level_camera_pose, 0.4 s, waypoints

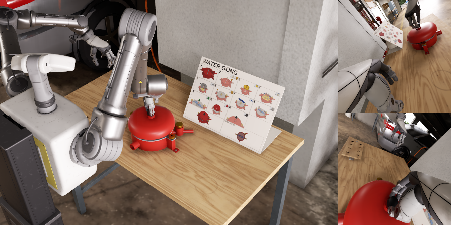R -119 1119 1434, 0 100 0, -22 0 97, 21, tips 15 32 134, 26 68 135, 7 69 135, -11 47 60. L -364 1095 1786, 0 100 0, -98 0 21, 49, tips 13 -18 134, 25 -84 135, 7 -83 135, -11 -43 71. Base. Camera 1273, -2 62 78, 100 3 0
R470780608500600500478500597021t500500500i500500500m500500500r500500500 L409774697500600500402500521049t500500500i500500500m500500500r500500500 B500500500

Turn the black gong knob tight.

R470779609500600500472500596020t500499500i499500500m501500500
